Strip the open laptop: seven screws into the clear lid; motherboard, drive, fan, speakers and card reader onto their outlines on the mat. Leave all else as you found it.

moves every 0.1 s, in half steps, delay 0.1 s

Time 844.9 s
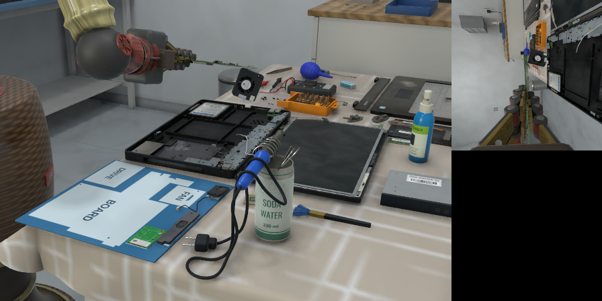C523 R479571522537524590491597477001e408467493

R473498414500502500500
R473498412
R473498412
R473500412500500500500
R471498412
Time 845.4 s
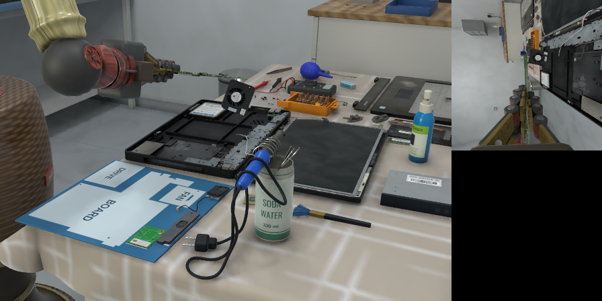C523 R473572502538525589490597477001e405469484

R471498410500502500500
R471498410500502500500
R471500410
R471500412498500500500
R471498412
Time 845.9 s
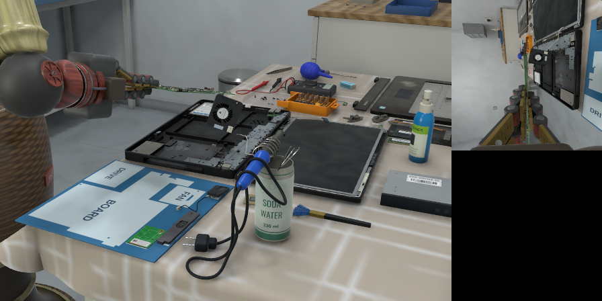C523 R466572479538526589489596476001e402473472

R473498410500502500500
R473498410500502500500
R471500410
R471498412
R471498412500502500500
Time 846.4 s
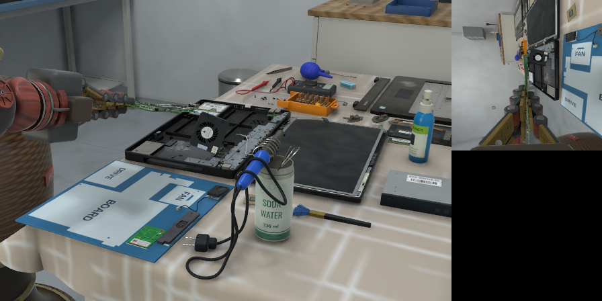C523 R458573456539528588488596474001e398479461

R473498410
R473498412
R473498416500500500500
R474498424
R479498437498502500500
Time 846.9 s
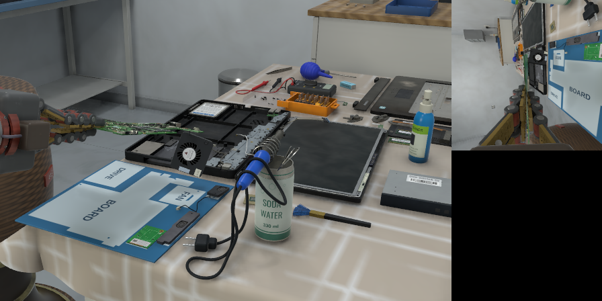C523 R450574431539529587487596474001e394489447

R483498451
R486496463
R490496471
R493496480
R495496490
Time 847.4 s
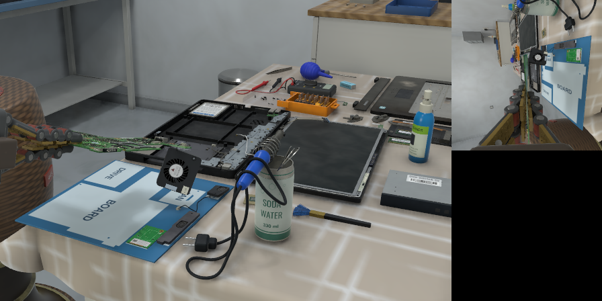C523 R447574420539531587487595472001e392493442

hold
hold
hold
hold
hold
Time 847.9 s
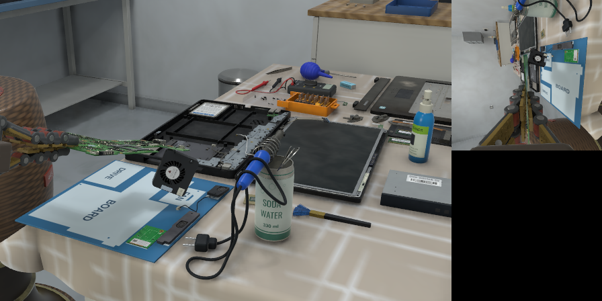C523 R446574419539531587487595472001e392494442

hold
hold
hold
hold
hold
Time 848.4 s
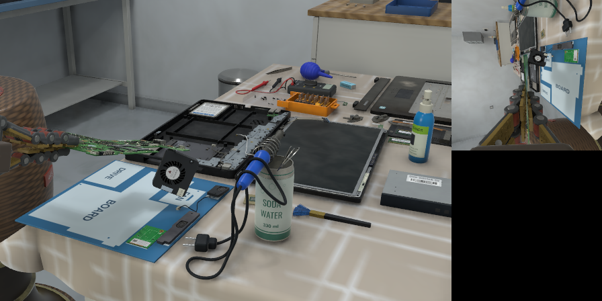C523 R446574419539531587487595472001e392494442

hold
hold
hold
hold
hold
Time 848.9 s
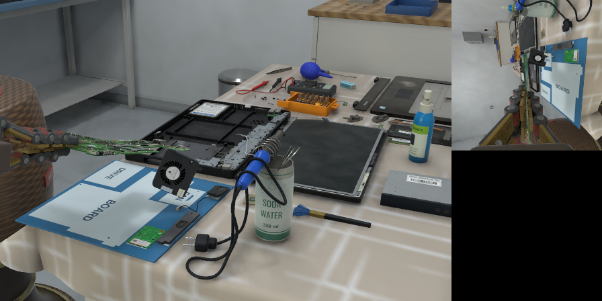C523 R446574419539531587487595472001e392494442

hold
hold
hold
hold
hold
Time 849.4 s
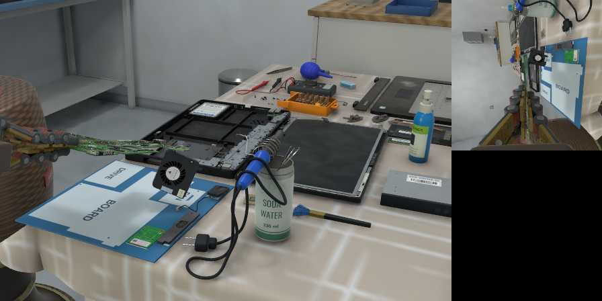C523 R446574419539531587487595472001e392494442

hold
hold
hold
hold
hold
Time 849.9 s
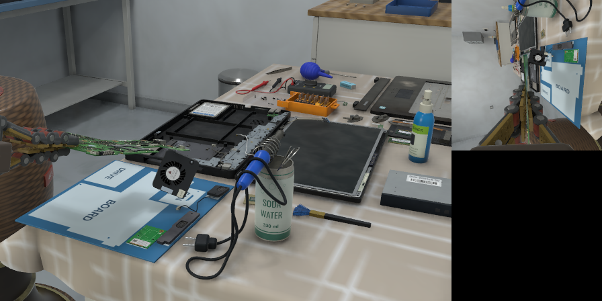C523 R446574419539531587487595472001e392494442

hold
hold
hold
hold
hold
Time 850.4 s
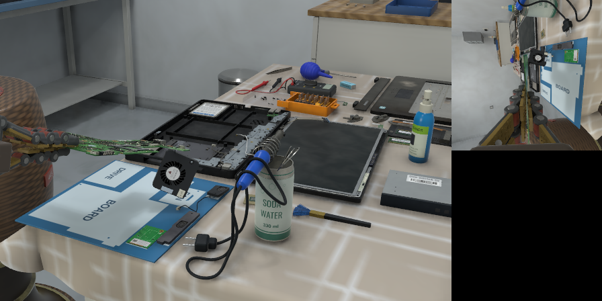C523 R446574419539531587487595472001e392494442

hold
hold
hold
R500500506
R501506512
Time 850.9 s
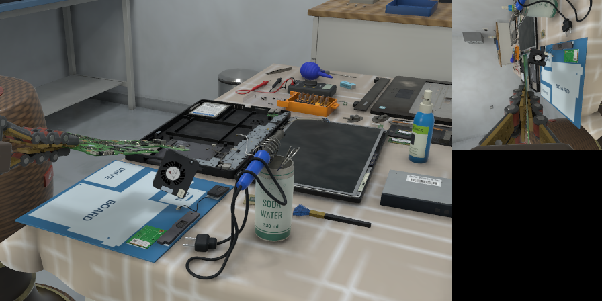C523 R446574419539531587487595472001e392494442

R503510514
R501512512
R499516510
R499520510
R499518514
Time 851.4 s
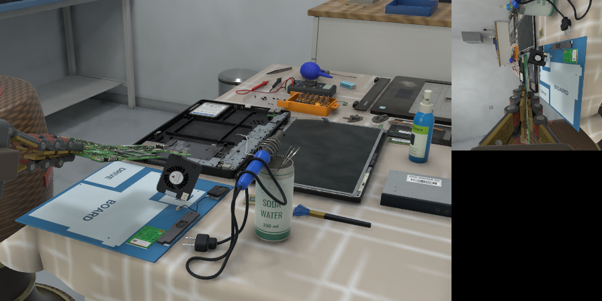C523 R447578422539531587487595472001e393495442

R497516520
R496512528
R496510534
R496510534
R496512534
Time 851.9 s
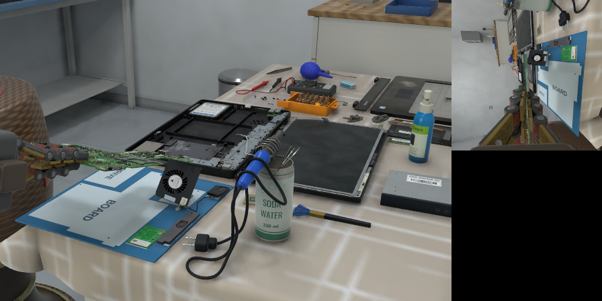C523 R447583428539530587487595473001e393494444

R496514532
R496516530
R496518528
R497518526
R497520524
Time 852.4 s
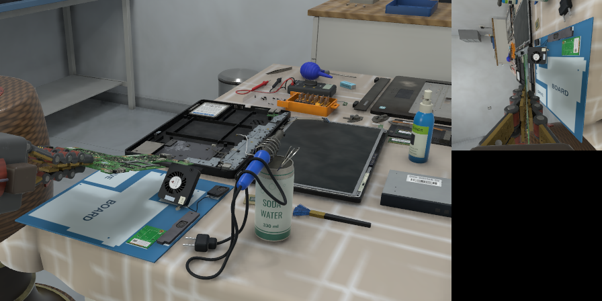C523 R447588434539530587487595473001e394494445

R495522522
R495520520
R497518516500500500500
R497510510
R498502506
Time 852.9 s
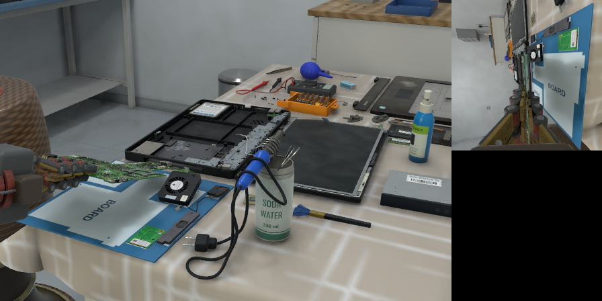C523 R447594439539531587487595472001e395496446

hold
hold
hold
R498502508
R497510514502498500500
R497514514
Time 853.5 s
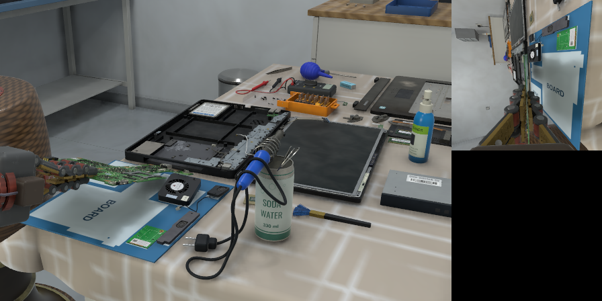C523 R446595440539531587487595472001e394496446

R498510508
R496504504
R496498502500500498500
R498496502
hold
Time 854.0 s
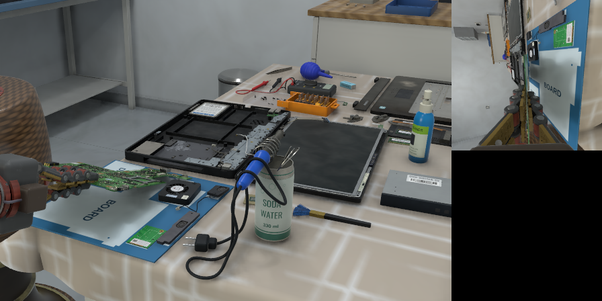C523 R446598442538531587487595472001e395497445

hold
R498496502500500500524
hold
hold
hold
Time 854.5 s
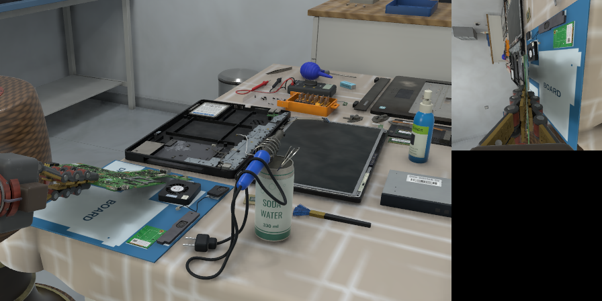C523 R446598442538531587487595472008e395497446

hold
hold
hold
hold
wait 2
R496512498482502507500
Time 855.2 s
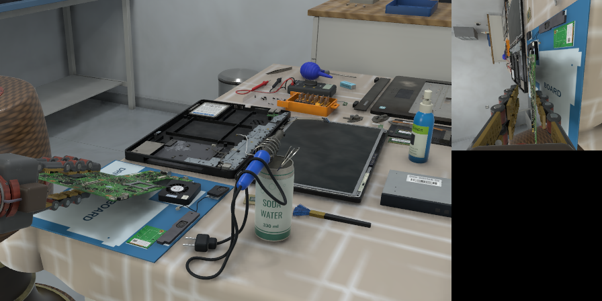C523 R446598442538531587487595472030e395497445

R492528494463504514500
R492534492451504519500
R492536492449504521500
R495536490447502523500
R492532492447502525500
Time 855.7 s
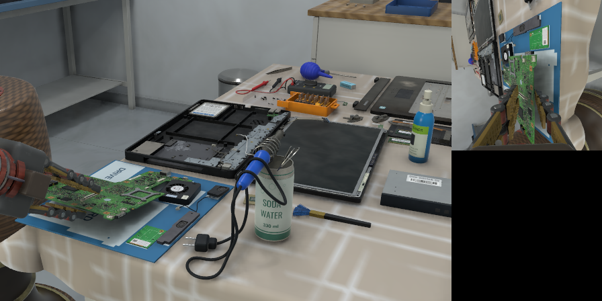C523 R445606440534562570473578444030e394486454

R494522494446500527500
R494508494445500525500
R494482492443498525500
R492460492444500527500
R496446496449500525500
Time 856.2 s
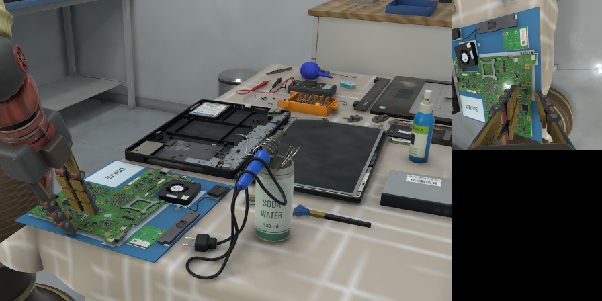C523 R444609438516593532459536416030e395470474

R498450500457500522500e491454582
R500466502473498513500e493476550
Re499494518
R498496500
hold
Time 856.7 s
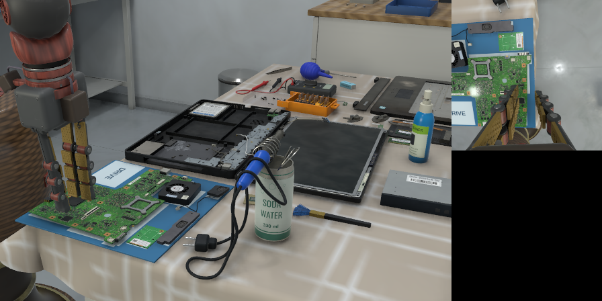C523 R444601437504600508457509410030e394460490

hold
R525496523498498500540
R553496547496496502540
R582496569496492502540
R594496575494490502540
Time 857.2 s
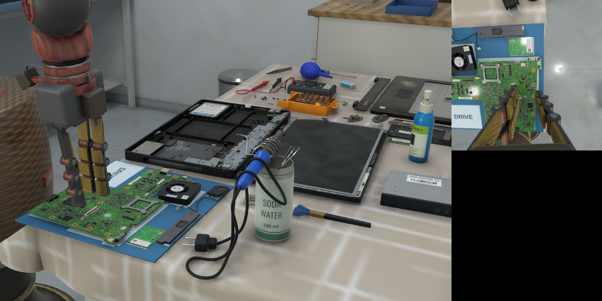C523 R451601443503600506458507409030e396460492

R602494580494490502540
R602494582494490502540
R602494582496490500535
R594500577496490500500
R569514556498492500500
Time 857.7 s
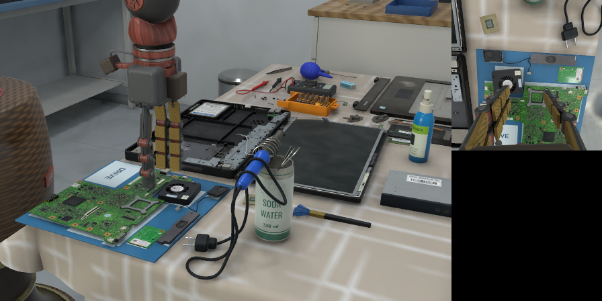C523 R477600462500600501466501406066e408462500

R540530534
R513524513500498498500
R502508504
hold
hold
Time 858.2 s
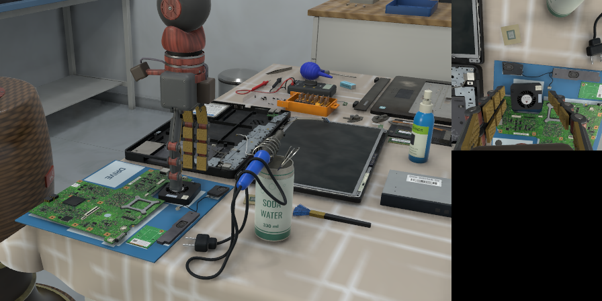C523 R485605468500600500469500405079e416465502

hold
R502512502500502500496
R502528502
R500532502
R500522500
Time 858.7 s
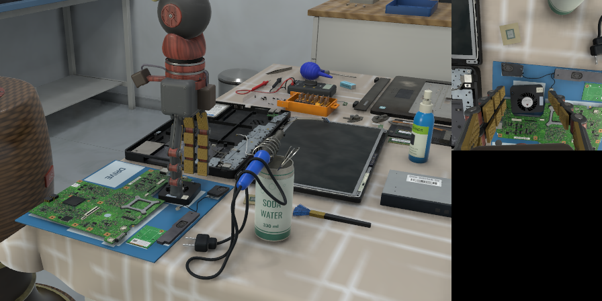C523 R486609469500600500468500405079e418467502

R498508500
hold
hold
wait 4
R500496502500500500486
hold
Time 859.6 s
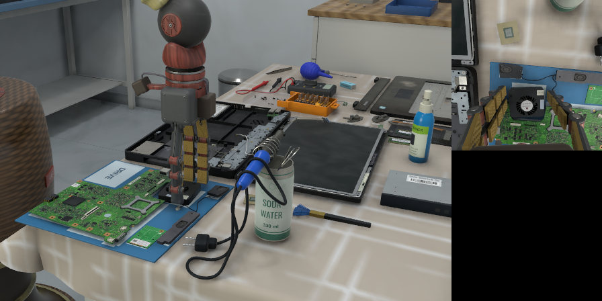C523 R486611468500600500468500405075e419469501

hold
hold
hold
hold
hold
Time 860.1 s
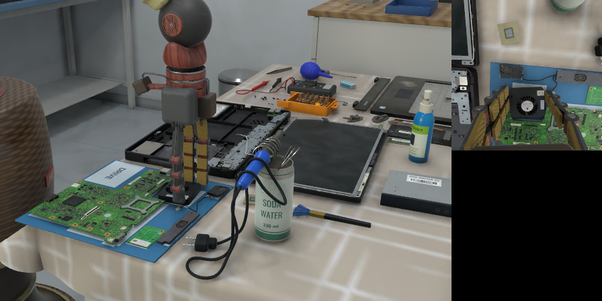C523 R486611468500600500468500405066e419469501

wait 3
R498496498500508500500
R500494494500516500500
R504496492500518500500
R504498494500516500500
R502498498500512500500
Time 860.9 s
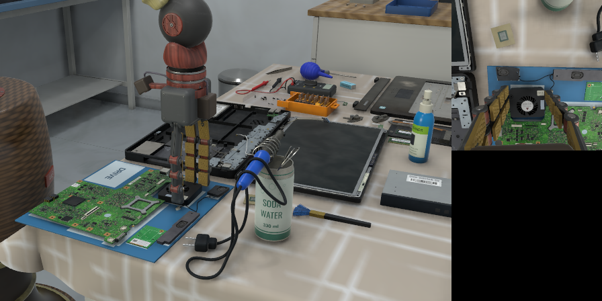C523 R486611467500600500461500408066e419469500

hold
hold
R498496500500500498510
R498496500500500498508
hold
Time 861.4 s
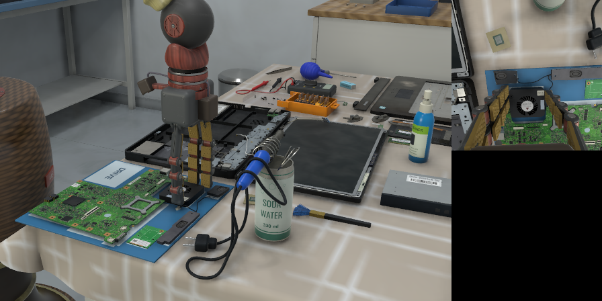C523 R487611467500600501456501410066e419469500

hold
hold
hold
hold
hold
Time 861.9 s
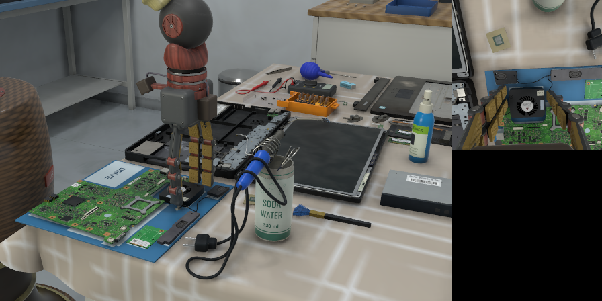C523 R487611467500600501456501410074e419469500

R500476502
R500456502
R500448502
R498460502
R498478502
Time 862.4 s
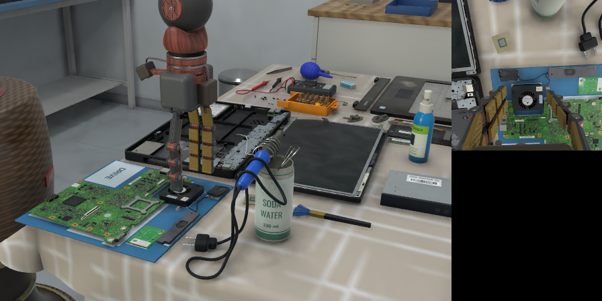C523 R487603467501600500456501410074e416465502

hold
hold
hold
hold
R500480530500498500476
R500468564
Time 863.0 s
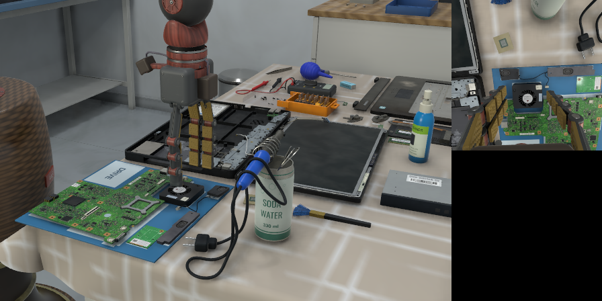C523 R487603467500600501456501410074e416465502

R504468600502498498500
R503484622504498498500
R505494632506498498500
R505496634506498498500
R505496632508498498500
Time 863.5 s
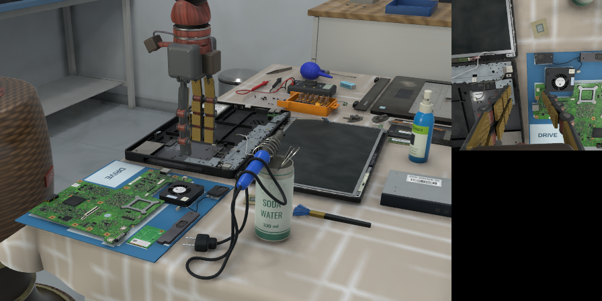C523 R489598491501600502457502410053e412460513

R505496632508498498500
R505496632508498498500
R505496634506498498500
R505496634506498496500
R507496633508498496500
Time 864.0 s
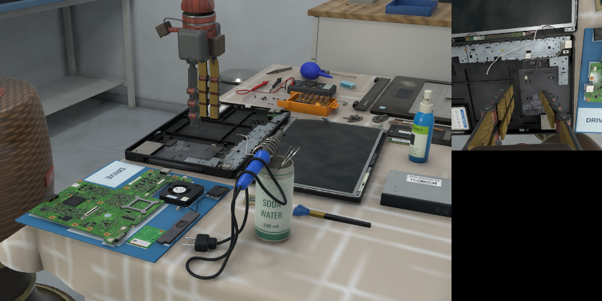C523 R491598528503600506459507409050e412458528

R507496633508498498500
R507496631508498498500
R505498630508498498500
R505502620508498498500
R505520584506498498500
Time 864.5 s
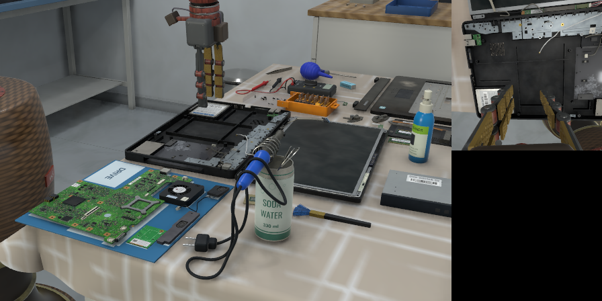C523 R493598558504599510461511409050e413459537

R502538544
R499532512
hold
hold
hold
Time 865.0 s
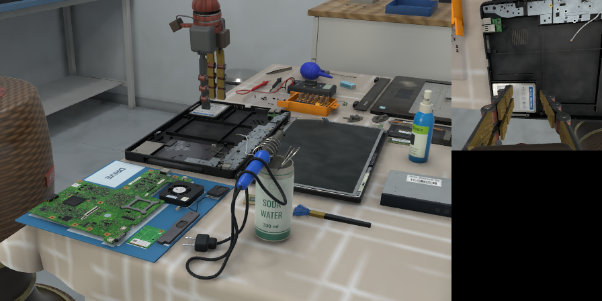C523 R494603570505599512462513409050e417463542

hold
R500498500
hold
R500498496
hold
